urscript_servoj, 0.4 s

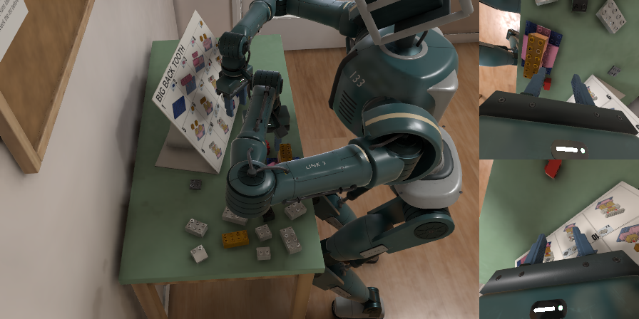R joints 86 33 -84 108 -91 95 -75, 417 -97 833, 0 0 -100, 50 87 0, 51. L joints 96 30 -90 125 95 -90 20, 320 68 847, 1 1 -100, 97 26 1, 51. Torso joints 255. Base. Camera 268 843 1694, 10 -65 -76, -99 -12 -3
servoj([1.5063, 0.5744, -1.4603, 1.8850, -1.5931, 1.6567, -1.3143]) # right
rq_move(136) # right
servoj([1.6702, 0.5264, -1.5786, 2.1897, 1.6607, -1.5625, 0.3505]) # left
rq_move(136) # left
set_torso([0.255])
set_base([0.000, 0.000, 0.0000])

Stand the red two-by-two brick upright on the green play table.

servoj([1.5029, 0.5071, -1.4670, 2.0131, -1.5893, 1.6570, -1.3206]) # right
servoj([1.6396, 0.5359, -1.6143, 1.8167, 1.6209, -1.5558, 0.2286]) # left
set_torso([0.259])
